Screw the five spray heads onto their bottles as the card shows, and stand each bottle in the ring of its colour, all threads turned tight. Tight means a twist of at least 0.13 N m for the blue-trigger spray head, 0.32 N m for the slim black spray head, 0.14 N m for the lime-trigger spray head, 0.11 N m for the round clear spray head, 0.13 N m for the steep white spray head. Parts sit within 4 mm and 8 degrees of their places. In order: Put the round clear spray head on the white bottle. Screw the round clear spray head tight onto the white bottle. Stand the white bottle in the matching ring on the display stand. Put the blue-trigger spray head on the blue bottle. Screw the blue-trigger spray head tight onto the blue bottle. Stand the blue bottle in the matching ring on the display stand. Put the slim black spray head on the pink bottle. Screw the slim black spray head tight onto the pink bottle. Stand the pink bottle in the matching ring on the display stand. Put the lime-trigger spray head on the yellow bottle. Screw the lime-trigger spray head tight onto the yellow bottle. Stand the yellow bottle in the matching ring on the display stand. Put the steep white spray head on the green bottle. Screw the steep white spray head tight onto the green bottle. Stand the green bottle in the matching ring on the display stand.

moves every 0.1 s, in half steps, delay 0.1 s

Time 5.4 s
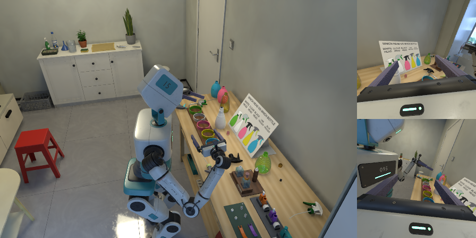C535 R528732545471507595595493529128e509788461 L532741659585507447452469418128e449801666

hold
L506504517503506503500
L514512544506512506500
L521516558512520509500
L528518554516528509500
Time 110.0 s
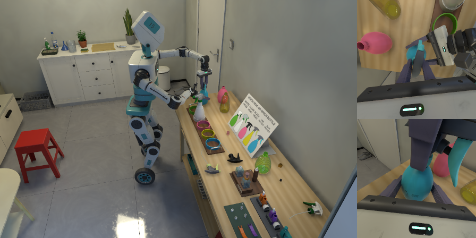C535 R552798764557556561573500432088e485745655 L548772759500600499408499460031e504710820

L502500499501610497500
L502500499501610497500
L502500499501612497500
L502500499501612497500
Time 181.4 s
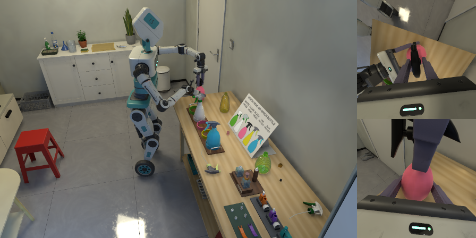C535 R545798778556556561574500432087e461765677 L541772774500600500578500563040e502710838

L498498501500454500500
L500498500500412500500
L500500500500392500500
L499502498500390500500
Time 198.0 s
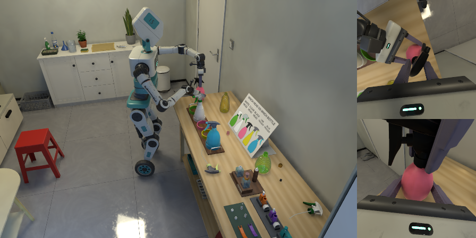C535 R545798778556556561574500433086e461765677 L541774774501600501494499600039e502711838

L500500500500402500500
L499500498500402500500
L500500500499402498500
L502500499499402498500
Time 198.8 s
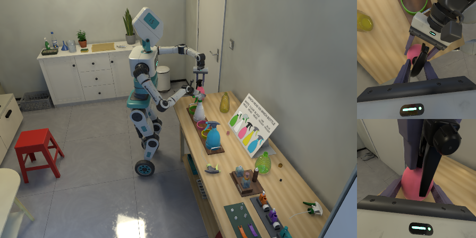C535 R545798778556556561574500433086e461765677 L541773774500600500400500503039e502711838

L500500500500492500500
hold
hold
hold
L500486500
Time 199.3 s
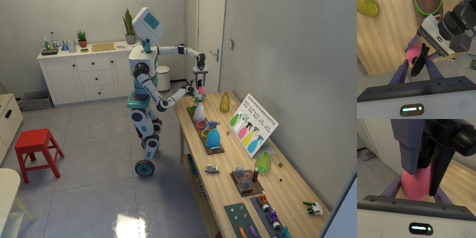C535 R545798778556556561574500433086e461765677 L541774774500600500401500486055e502711838

L500458500
L502434499
L502418499
L500422500
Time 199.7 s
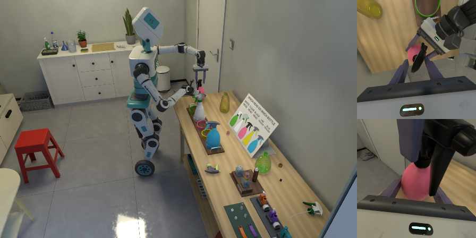C535 R545798778556556561574500433086e461765677 L541765774500600500401500487055e502707837

L500440500
L500464500
L500484500
hold
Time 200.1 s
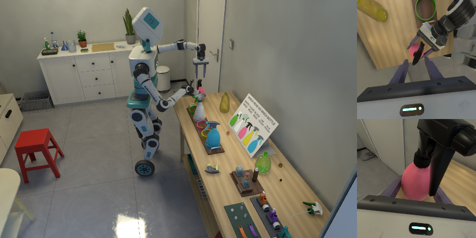C535 R545798778556556561574500433086e461765677 L541752774500600500401500487055e501700835

hold
L492490520492492495500
L484478538481484490500
L477470549476480487500
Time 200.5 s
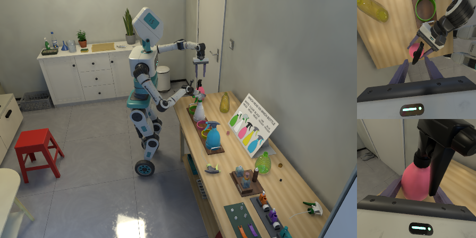C535 R545798778556556561574500433086e461765677 L540751775502600498401501484055e501700839

R502498499 L475470549474480488500
R501470497500502500500 L477470549474480488500
R503436497500504500500 L477468549476480487500
R502406495500506500500 L475466549476480487500
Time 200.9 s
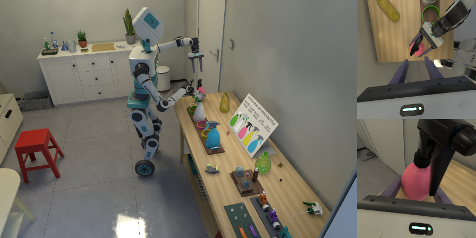C535 R545796778556556561573500432086e462765677 L535744786514597481405507469055e496701864

R501394491500506500500 L475468549476480487500
R503390490500506500500e534460494 L480472544479482489500
R503392490500508500500e537456497 L485478535482486492500
R502392489500508500500 L492488520
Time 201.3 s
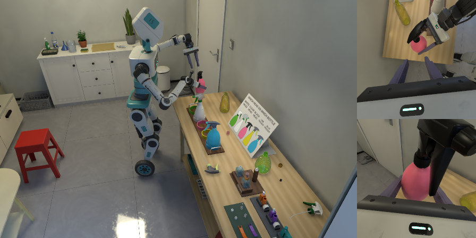C535 R545774776559556558570500429086e467758676 L530737796528590467412510453055e486704883

R500392489500508500500 L498496507498498501500
R502392487500506500500 L500500500500500500500
R503394484500508500500
R499396475500508500500
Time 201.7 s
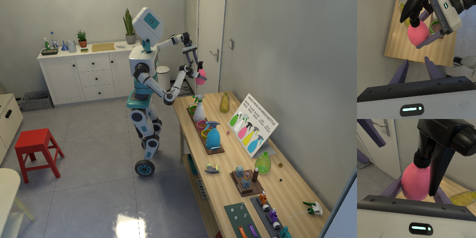C535 R546750773562556555566500425086e475748677 L529735799531588464414510450055e483705887

R496400461500508500500
R493410441500508500500
R491424427500508500500
R488442413500508500500 L499500498
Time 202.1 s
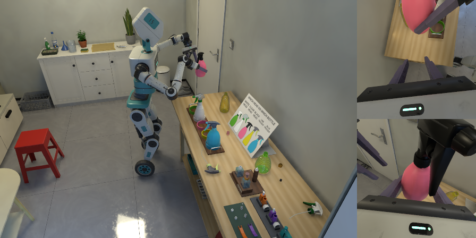C535 R545729765565556551561500421086e480737675 L529735799531588464414510450055e483705887

R486456403500508500500
R484470397500506500500
R483484394498504501500
R485490393498504501500
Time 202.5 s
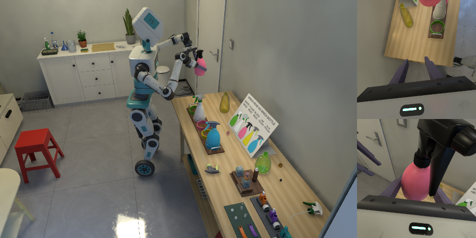C535 R542718744568556547557500418086e471732663 L529735798530588464414510450055e483705887

R485492393500506500500
R483492394500506500500
R482492392500506500500
R483492394500506500500
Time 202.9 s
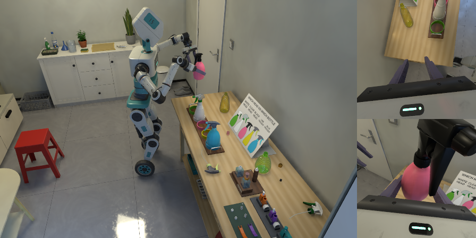C535 R538716721570556545554500416086e454730650 L529735798530588464414510450055e483705887

R483494394498506501500
R483492394498506501500
R482492392500506500500
R482496392500506500500e429476485
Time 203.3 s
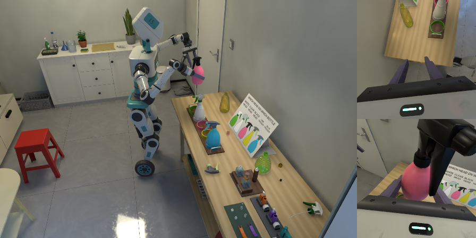C535 R534714697572556542550500414086e436726642 L529735799530588464414510450055e483705887

R483500394500506500500e454506496
R484516397498508501500e482540504
R485536401499510503500e498564511
R488562415501512502500e501584521
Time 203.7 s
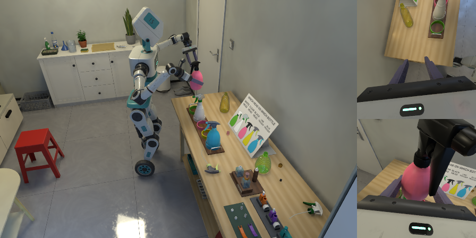C535 R530715674574555538547499412086e425727640 L529735799531588464414510450055e483705887

R488584432501512502500e493592528
R493602456499514503500e483592534
R498610477499514503500
R500612494498512501500
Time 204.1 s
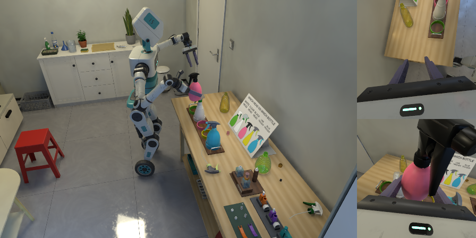C535 R528731659577556532539500408086e423746646 L529735798530588464414510450055e483705887

R501610502500512500500
R499608504500512500500
R499608504501512502500
R501608504501512502500
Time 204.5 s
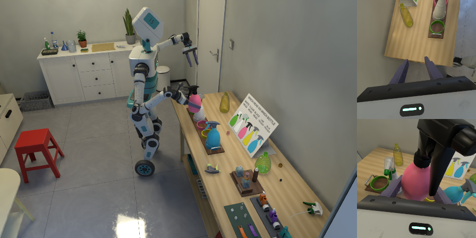C535 R528755658579556525530499405086e416763656 L529735798530588464414510450055e483705887

R502602506500510500500
R499582504500508500500
R499558503500506500500
R498530501
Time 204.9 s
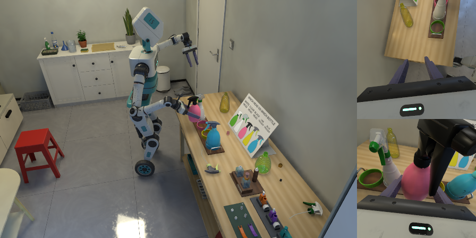C535 R528776659581556519523500403086e409772666 L529735798530588464414510450055e483705887

R500510500
hold
hold
hold
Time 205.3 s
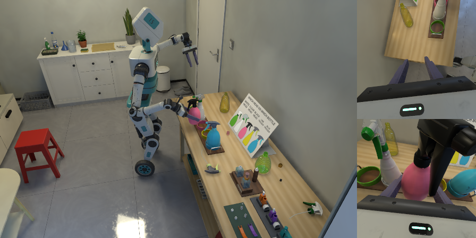C535 R528780659581556518522500402086e408774668 L529735798531588464414510450055e483704887

R524502506e523504500
R548506510e542504500
R560510512e550502497
R560510512
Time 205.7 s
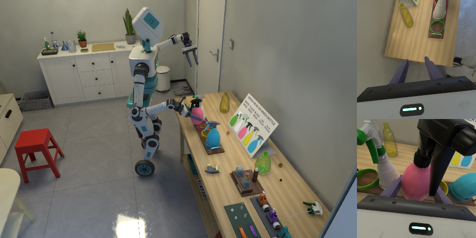C535 R535781661581556518522500402086e413774668 L529735799531588464414510450055e483704887

R557512511
R551518511
R531530508
R511540502
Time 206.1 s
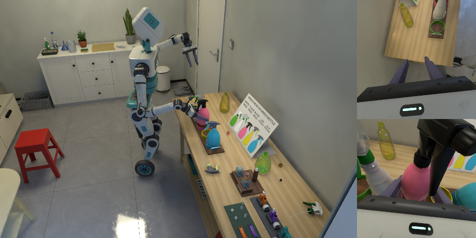C535 R547785663581556518522500402086e423774667 L529735799531588465414510450055e483705887

R502538499
R500532500
R499526503
R498520501
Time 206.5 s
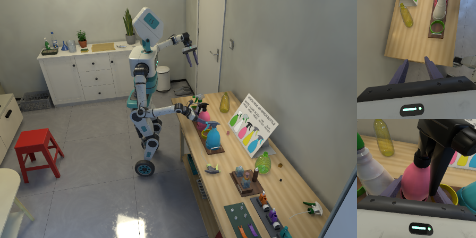C535 R547793663581556518522500402086e423776670 L529735798531588464414510450055e483705887

R499512498
hold
hold
R500502500500500500513
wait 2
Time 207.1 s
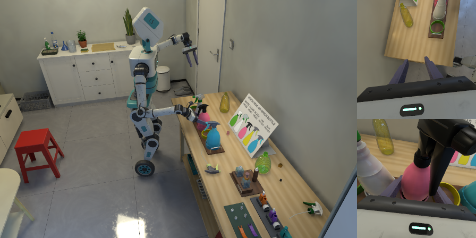C535 R547795663581555518522500402086e422776670 L529735799531588464414510450055e483705887

hold
hold
hold
R497496499
R482480496
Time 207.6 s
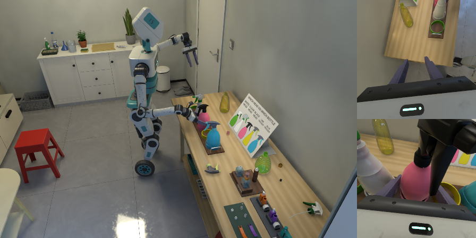C535 R547795663581556518522500402099e422776671 L529735799531588464414510450055e483705887

R463464492e472496493
R452454490
R447450489
R445446488
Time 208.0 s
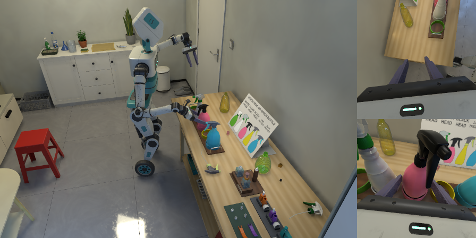C535 R540789662581556518522500402099e417775669 L529735799530588464414510450055e483705887

R447444489
R456452490
R468464493
R484482497
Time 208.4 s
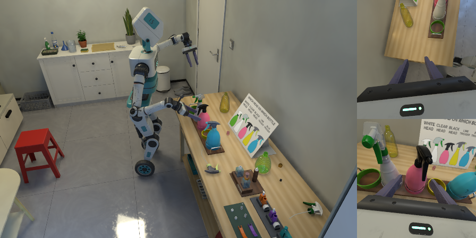C535 R529777659581556518522500402099e409772666 L529735799530588464414510450055e483705887

hold
R500500500
hold
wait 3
Le510524492
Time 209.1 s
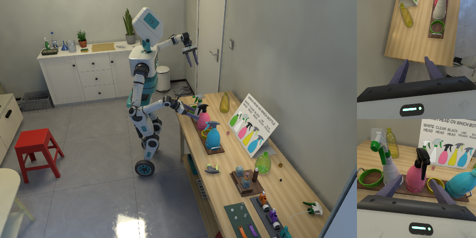C535 R527775659581556518522500402099e408772665 L529735799531588464414510450055e483705887

Le519546482
Le520552480
Re498498501 Le518546479
Le516544475
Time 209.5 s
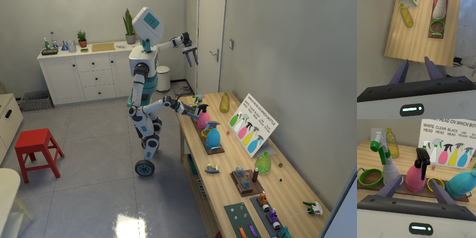C535 R527775659581556518522500402099e408771665 L529735798530588464414510450055e486712884

Re505506502 L502500499e518546472
Le511532479
hold
hold
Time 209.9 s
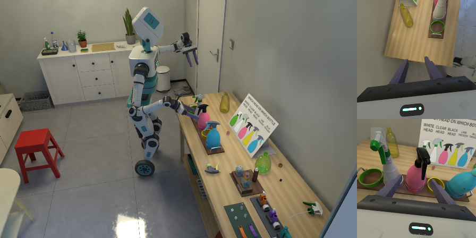C535 R527775659581556518522500402099e408772666 L529736798530588464414510450055e489721879

R500502500 L498502501
hold
R498500501 L503502501
R479500501 L525514506494492496500
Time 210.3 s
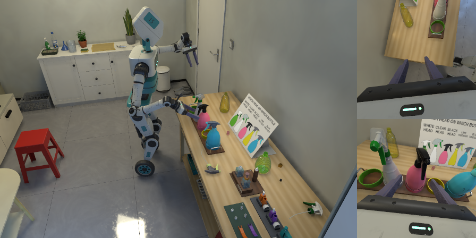C535 R527775659581556518522500402099e408771666 L529735799531588464414510450055e489721879

R458500502 L553530513487484492500
R442498504 L574542518481480488500
R436500504 L587546522480476486500
R444500503 L591548522479474484500
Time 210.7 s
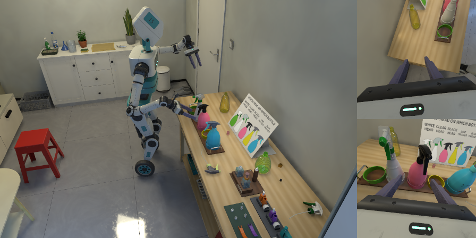C535 R519775659581556518522500402099e401772669 L539741801539583461420509441055e486727883

R458500502e470510517 L593548522479474484500
R477500502 L594548524477474485500
L592548524477476485500
L592546524479476484500
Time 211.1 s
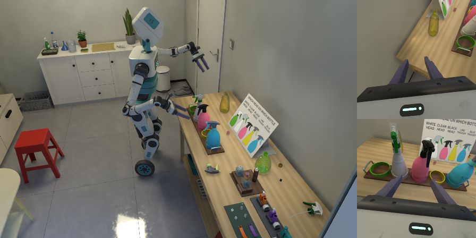C535 R509775660581556518522500402099e394774673 L559752806555572457433507426055e480737887

L589546523479474484500
L574538518482478485500
L554528514485484488500
L531516508492490495500
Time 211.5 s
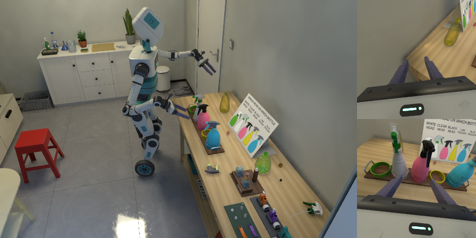C535 R509775660581556518522500402099e394774673 L577762811569559458447502415055e477746885

L511506502
hold
hold
B500500499
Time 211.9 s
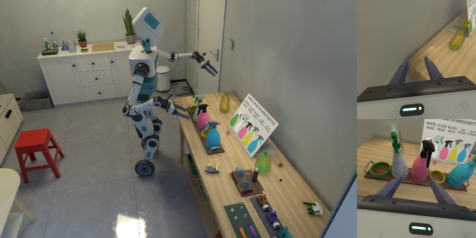C535 R509775660581556518522500402099e394774673 L581764812572556459451500413055e476748884

B500500492
B500500479
R499502498 L499500498 B500500463
R497502497 L501500496 B500500449
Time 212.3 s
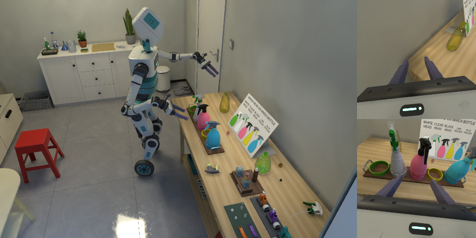C535 R504775656582556514518500402099e391774673 L583764805570556456447500415055e479748882

B500500439
B500500433
R499500498 L499500498 B500500432
B500500435
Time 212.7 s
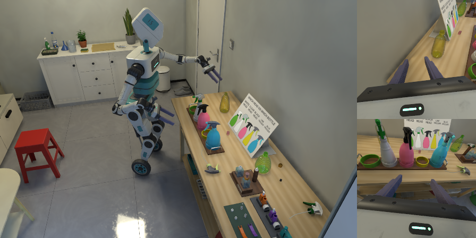C535 R479775640583556499499500400099e373774678 L585764771561556444432500426055e497748868

R500500500 B500500442
B500500453
L501500504 B500500467
R503500501 B500500483
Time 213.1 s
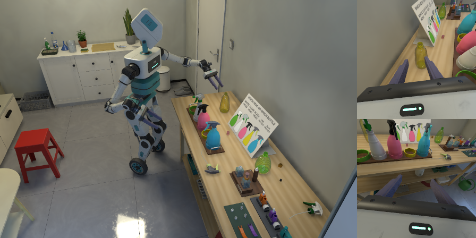C535 R456775630582555485482500402099e356774686 L581764742551556435421500438055e512748850

L501500504
R504500501 L499500504
R503500501
hold
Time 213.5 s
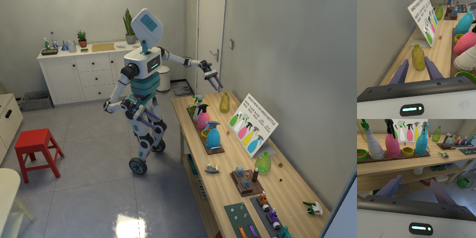C535 R454775629582556484481500402099e353774688 L581764740550556434420500440055e514748848

hold
hold
L499530496500500500540
L497558492500502500540
L497564491499502498540
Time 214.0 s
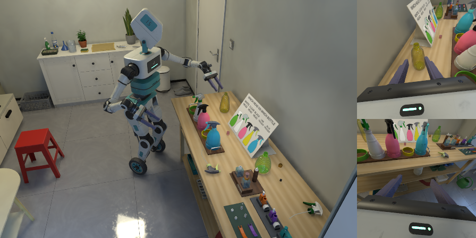C535 R454775629582556484481500402099e353774688 L580768739549556434420500440055e513749848

L497552492499500498540
L498530494500500500540
L499510498500500500537
hold
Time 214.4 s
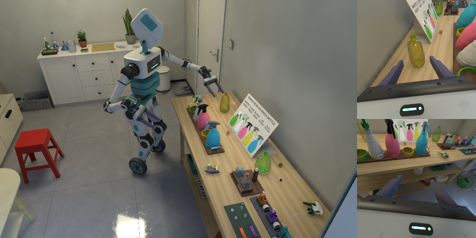C535 R454775629582556484481500402099e353774688 L580777738550556433420500440096e511753847

hold
hold
hold
hold
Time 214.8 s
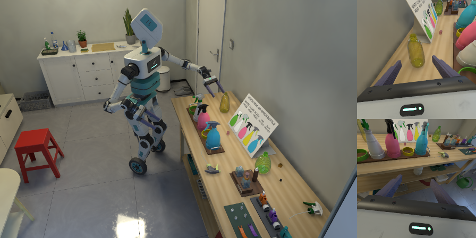C535 R454775629582556484481500402099e353774688 L580777738550556433420500440107e511753847

hold
L518516479
L533536456
L542548445
L543548444
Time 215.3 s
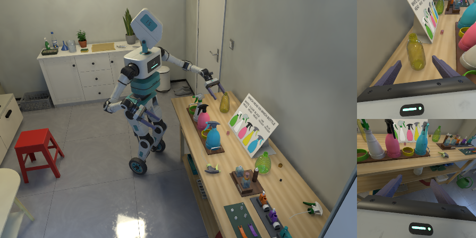C535 R454775629581556484481500402099e353774688 L585783732549556433420500440107e512755842

L540546447
L535542451
L530534459
L523524468
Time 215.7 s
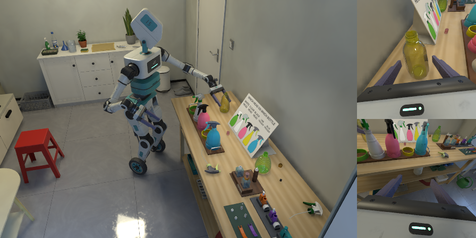C535 R454775629581556484481500402099e353774688 L593792721549556433420500440107e513755826

L513514483
hold
hold
L501500502500500500495
hold
